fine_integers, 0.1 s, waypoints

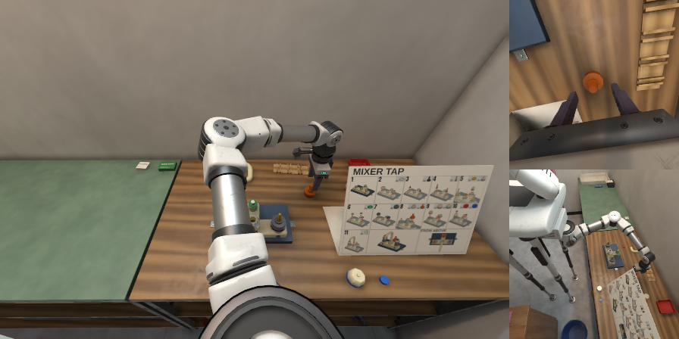R 794 -111 880, 1 1 -100, 98 20 1, 61. Base. Head 11 45. Camera 250 16 1446, 70 14 -70, 20 -98 0
79411,-11075,88031,19806,24348,206,6141,0,0,0,1971,7786

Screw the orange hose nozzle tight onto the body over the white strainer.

79339,-11320,83970,19873,24320,119,6141,18,19,2,1996,7782
